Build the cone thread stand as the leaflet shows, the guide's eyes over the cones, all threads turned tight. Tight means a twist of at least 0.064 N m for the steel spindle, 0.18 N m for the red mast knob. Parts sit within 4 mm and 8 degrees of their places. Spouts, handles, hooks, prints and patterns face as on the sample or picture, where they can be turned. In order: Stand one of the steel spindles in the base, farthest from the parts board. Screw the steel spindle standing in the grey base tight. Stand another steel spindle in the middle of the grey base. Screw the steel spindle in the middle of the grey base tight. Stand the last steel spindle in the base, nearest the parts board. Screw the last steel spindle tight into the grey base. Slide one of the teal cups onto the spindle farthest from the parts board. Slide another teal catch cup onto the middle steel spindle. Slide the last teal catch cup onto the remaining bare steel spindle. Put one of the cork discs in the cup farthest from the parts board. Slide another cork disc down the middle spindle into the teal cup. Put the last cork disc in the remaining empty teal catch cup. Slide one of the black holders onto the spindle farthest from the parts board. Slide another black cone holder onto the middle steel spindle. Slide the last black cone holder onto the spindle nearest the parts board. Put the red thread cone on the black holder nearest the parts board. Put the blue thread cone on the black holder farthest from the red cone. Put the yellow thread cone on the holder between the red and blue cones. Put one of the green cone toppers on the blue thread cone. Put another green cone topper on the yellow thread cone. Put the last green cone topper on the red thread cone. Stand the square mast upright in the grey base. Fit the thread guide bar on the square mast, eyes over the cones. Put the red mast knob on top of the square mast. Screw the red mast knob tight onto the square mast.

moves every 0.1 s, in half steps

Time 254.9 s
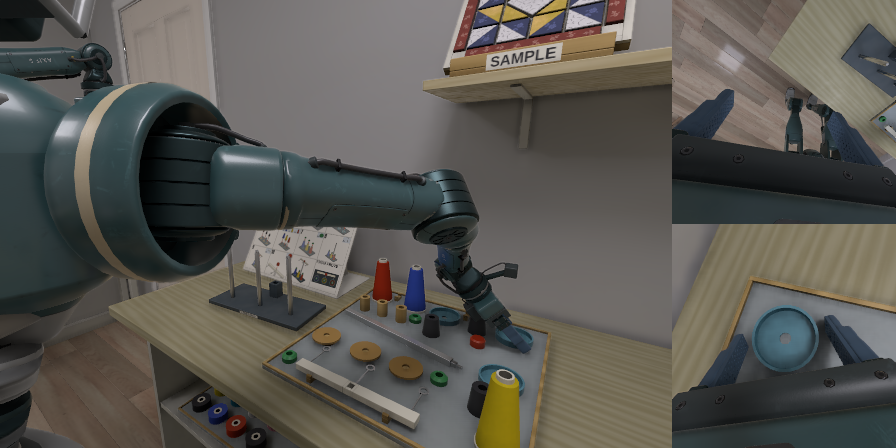C513 R598602408567574491487500401090e533520357 L353501462500600500598500480110e313466403

R500500500500500500494
hold
R500500500500500500494
R500500500500500500494
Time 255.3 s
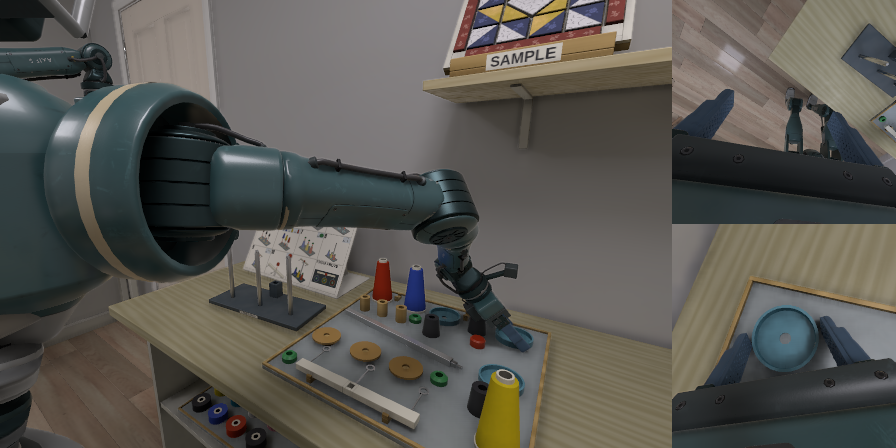C513 R598602408567574491487500401078e533520357 L353501462500600500598500480110e313466403

R500500500500500500494
R500500500500500500494
R500500500500500500494
hold
hold
R500500500500500500494
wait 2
